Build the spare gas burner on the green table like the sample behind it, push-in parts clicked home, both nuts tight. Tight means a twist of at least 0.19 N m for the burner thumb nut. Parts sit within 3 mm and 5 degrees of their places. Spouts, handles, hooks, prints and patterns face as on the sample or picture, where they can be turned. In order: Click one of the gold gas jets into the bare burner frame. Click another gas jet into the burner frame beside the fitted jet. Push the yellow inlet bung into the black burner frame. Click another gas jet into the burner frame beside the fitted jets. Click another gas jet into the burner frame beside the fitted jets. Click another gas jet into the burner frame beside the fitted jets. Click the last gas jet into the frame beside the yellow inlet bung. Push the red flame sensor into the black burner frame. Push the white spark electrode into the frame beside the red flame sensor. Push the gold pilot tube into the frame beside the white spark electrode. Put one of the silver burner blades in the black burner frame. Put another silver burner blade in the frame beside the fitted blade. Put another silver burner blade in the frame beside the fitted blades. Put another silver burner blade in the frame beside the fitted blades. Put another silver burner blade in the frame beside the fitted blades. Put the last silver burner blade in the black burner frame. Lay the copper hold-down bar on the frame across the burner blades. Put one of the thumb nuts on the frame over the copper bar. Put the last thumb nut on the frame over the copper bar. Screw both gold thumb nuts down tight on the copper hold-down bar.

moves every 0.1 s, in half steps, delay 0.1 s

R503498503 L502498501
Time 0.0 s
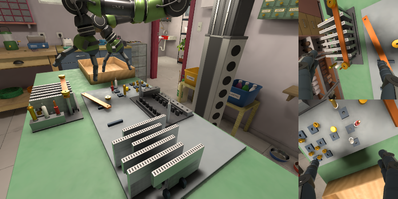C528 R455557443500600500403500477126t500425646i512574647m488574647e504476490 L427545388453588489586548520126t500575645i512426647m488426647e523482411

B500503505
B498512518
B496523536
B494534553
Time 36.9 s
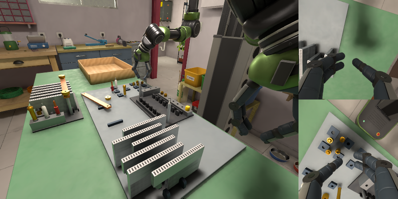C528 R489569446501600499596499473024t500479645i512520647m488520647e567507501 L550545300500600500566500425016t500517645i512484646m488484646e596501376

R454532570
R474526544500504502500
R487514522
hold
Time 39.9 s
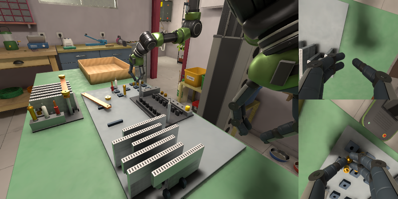C528 R482576456500600500595500469004t500489645i512511647m488509647e568507500 L550545300500600500566500425016t500517645i512484646m488484646e596501376

R565456415500488500500
R576468400500484498500
R578476393500480498500
R580482393499480496500
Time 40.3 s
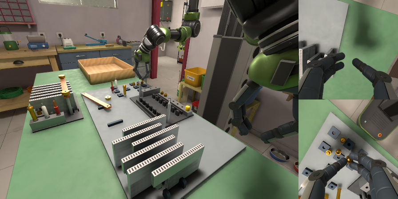C528 R492569442500600500597500476004t500489645i512511646m488509647e567507502 L550545300500600500566500425016t500517645i512484646m488484646e596501376

R580484393499478496500
R580486393499478496500
R580486393500478498500
R579486391500480498500
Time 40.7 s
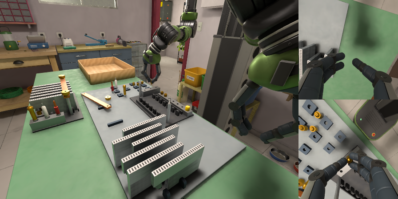C528 R505567423501600500599499489004t500489645i512511646m488509647e562507499 L550545300500600500566500425016t500517645i512484646m488484646e596501376

R579490391500482498500
R580496393499482496500
R573512405497484497500
R557530425
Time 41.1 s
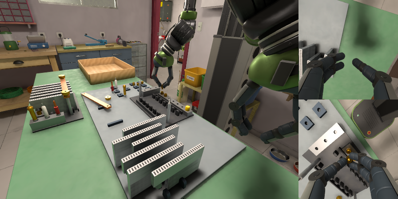C528 R520566402502600501600498501003t500489645i512511646m488509647e558507486 L550545300500600500566500425016t500517645i512484646m488484646e596501376

R538536453498494499500
R519524479
R507510494
hold
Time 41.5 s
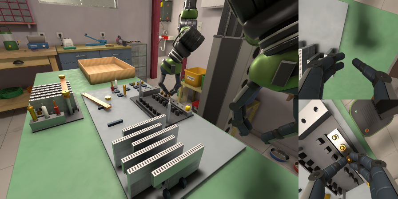C528 R524570396502600500600498503003t500489645i512511646m488509647e557506481 L550545300500600500566500425016t500517645i512484646m488484646e596501376

hold
hold
R500504502500500498500
R499508504497500497500
R499512504
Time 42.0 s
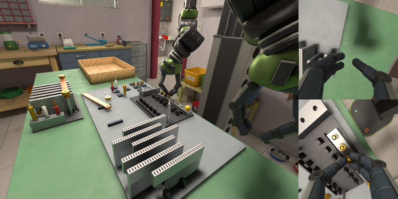C528 R524571396502600500600498503003t500489645i512511646m488509647e557506481 L550545300500600500566500425016t500517645i512484646m488484646e596501376

R499512504
R500512502
R500510502
hold
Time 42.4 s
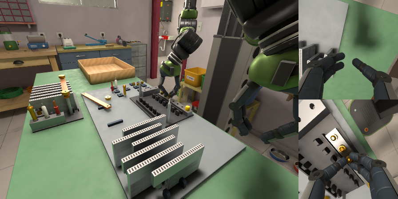C528 R524573396504600499600496503003t500489645i512511646m488509647e557506481 L550545300500600500566500425016t500517645i512484646m488484646e596501376

hold
R500500502
hold
hold
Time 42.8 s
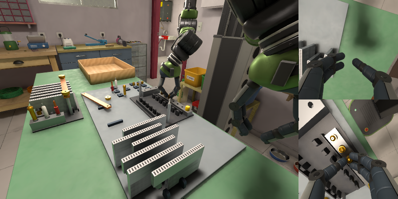C528 R524574396504600499600496504003t500489645i512511646m488509647e557506481 L550545300500600500566500425016t500517645i512484646m488484646e596501376

R501502504t500506497i500495498m500494497
R501504504t500500499i500500499m500501499
Rt500492500i500507500m500509500
Rt500490501i500509500m500511500
R504494501t500491501i500509500m500511500
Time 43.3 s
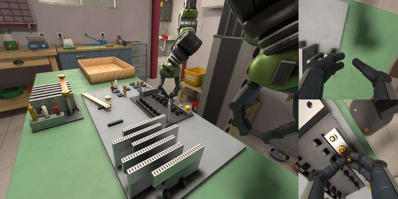C528 R524574396504600499600496503007t500487645i512512646m488511646e557506481 L550545300500600500566500425016t500517645i512484646m488484646e596501376

R509486502500500502500i500505500m500506500
R517480504501500504500t500498500m500502500
R524478504501500506500
R530482505
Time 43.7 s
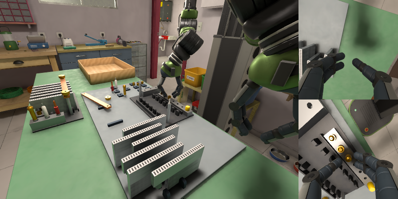C528 R525573396503600499600497503025t500478646i512520646m488521646e558506482 L550545300500600500566500425016t500517645i512484646m488484646e596501376

R530488503501500504500
R521496503
R513504503500500502500
R506512507
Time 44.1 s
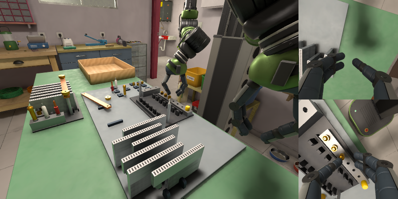C528 R530571396500600500600500503025t500478645i512520646m488521646e558506482 L550545300500600500566500425016t500517645i512484646m488484646e596501376

R504520507
R503524512
R503530514
R503530514t500500501
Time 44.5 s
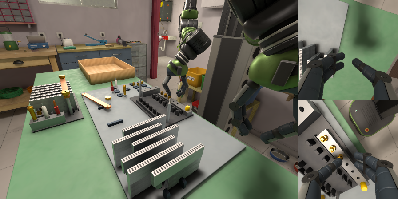C528 R530572396499600499600501504025t500479645i512520646m488521646e559506483 L550545300500600500566500425016t500517645i512484646m488484646e596501376

R503526514
R504514509t500499502
R503504505t500499503
R503502503
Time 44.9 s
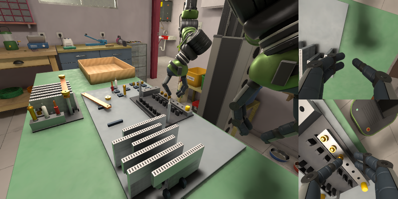C528 R530572396497600499600503504024t500479644i512520646m488521646e559506483 L550545300500600500566500425016t500517645i512484646m488484646e596501376

hold
Rt500499502
hold
hold
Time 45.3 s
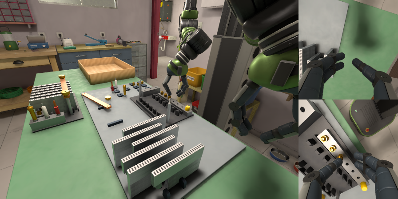C528 R530572396499600500600501504024t500479646i512520646m488521646e559506482 L550545300500600500566500425016t500517645i512484646m488484646e596501376

hold
R501502504t500499500
R500496506
R486490524
R469484547
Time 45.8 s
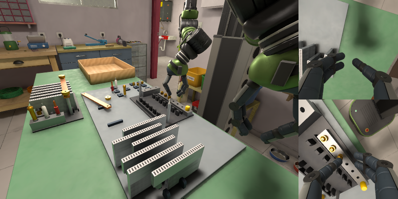C528 R530571396499600500600501504025t500478646i512520646m488521646e559506483 L550545300500600500566500425016t500517645i512484646m488484646e596501376

R447486575t500500499
R434494595
R424500608t500501499
R421504611
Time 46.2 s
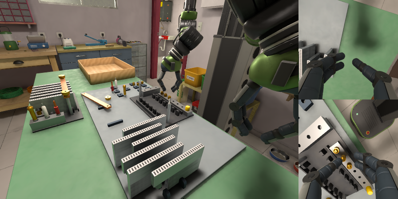C528 R523570406500600500600500503025t500478646i512520646m488521646e559507492 L550545300500600500566500425016t500517645i512484646m488484646e596501376

R422504613
R421506611
R421504611
R423506611
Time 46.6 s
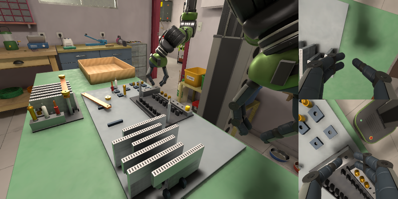C528 R510570425501600500600499504025t500479645i512520646m488521646e564507504 L550545300500600500566500425016t500517645i512484646m488484646e596501376

R423506612
R425510610
R432514596
R444516578
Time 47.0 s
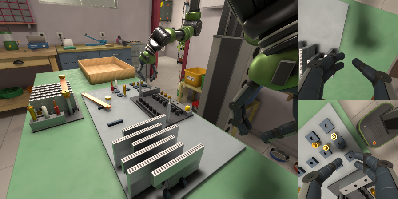C528 R497572444501600500600499504025t500479645i512520646m488521646e573505508 L550545300500600500566500425016t500517645i512484646m488484646e596501376

R465514550
hold
hold
hold
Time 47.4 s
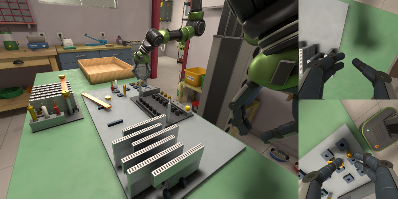C528 R490574454500600500600500503025t500479645i512520646m488521646e576505506 L550545300500600500566500425016t500517645i512484646m488484646e596501376

hold
R500510502
R500518502
R500526502
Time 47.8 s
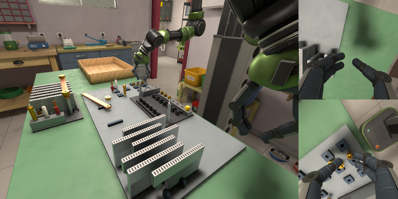C528 R490575454500600500600500504025t500479645i512520646m488521646e576505506 L550545300500600500566500425016t500517645i512484646m488484646e596501376

R502524501
R502520501
R502514501
hold
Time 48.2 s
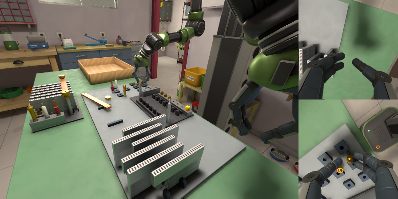C528 R490579454500600500600500504025t500479645i512520646m488521646e575505506 L550545300500600500566500425016t500517645i512484646m488484646e596501376

hold
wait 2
Rt500505500i500496500m500495500
hold
Rt500505500i500496500
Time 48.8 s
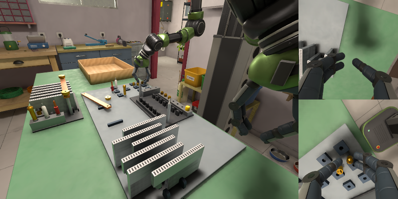C528 R490579454500600500600500503023t500480645i512520646m488520646e575505506 L550545300500600500566500425016t500517645i512484646m488484646e596501376

Rt500505500i500496500m500495500
Rt500505500i500496500m500495500
Rt500505500i500496500m500495500
Rt500505500i500496500m500495500
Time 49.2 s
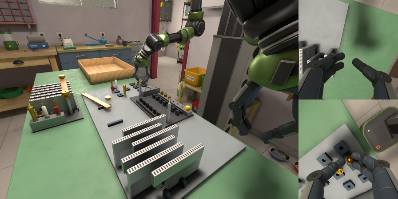C528 R490579454500600500600500504011t500486645i512515646m488514647e575505506 L550545300500600500566500425016t500517645i512484646m488484646e596501376

Rt500503500i500496500m500495500
Rt500501499i500499499m500499499
Rt500505497i500497498m500497498
Rt500508496i500495498m500495497
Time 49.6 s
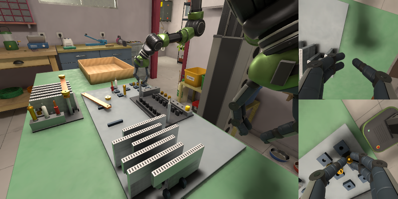C528 R490579454500600500600500504006t500488646i512513647m488511647e575505506 L550545300500600500566500425016t500517645i512484646m488484646e596501376

Rt500509496i500494498
R502484500m500494498
R503454497t500507498
R513428480
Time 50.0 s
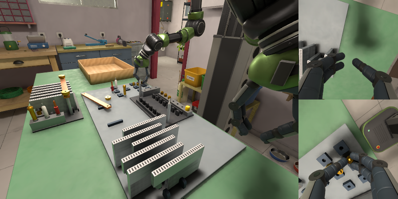C528 R490579454500600500600500503004t500490644i512512646m488511646e575505506 L550545300500600500566500425016t500517645i512484646m488484646e596501376

R531414453
R551426423
R565448399
R572472387501500498500
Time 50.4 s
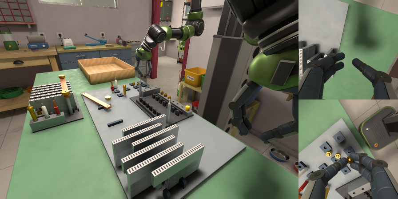C528 R494567448500600500600500504004t500490645i512512646m488511646e574505508 L550545300500600500566500425016t500517645i512484646m488484646e596501376

R575488382
R575498382
R575500380
R576502379499500496500
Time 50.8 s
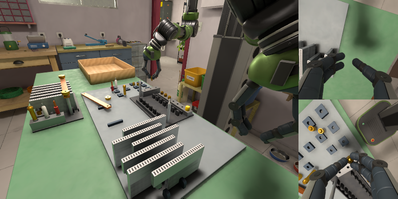C528 R505563428500600501600500504004t500491645i512512646m488511646e565507504 L550545300500600500566500425016t500517645i512484646m488484646e596501376

R576502379
R577504381
R575508382
R568520394
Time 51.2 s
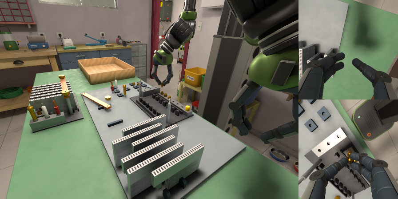C528 R518564407501600501600499503004t500491645i512512646m488511646e559507490 L550545300500600500566500425016t500517645i512484646m488484646e596501376

R555536416
R538540445500500498500
hold
R506510492
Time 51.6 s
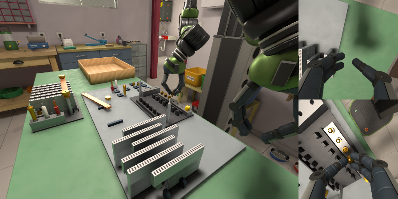C528 R527569391501600501600499503004t500491645i512512646m488511646e557505477 L550545300500600500566500425016t500517645i512484646m488484646e596501376

hold
hold
hold
R499504502499500496500
